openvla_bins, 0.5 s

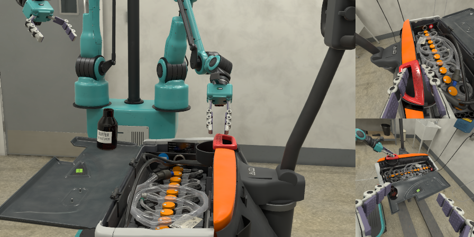R -382 -254 1435, 58 75 -32, -63 16 -76, 116. L 129 28 1413, -8 82 -57, -100 -3 8, 37. Camera 502, 2 -97 -25

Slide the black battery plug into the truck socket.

128 128 128 128 128 128 255 131 89 145 128 128 128 81
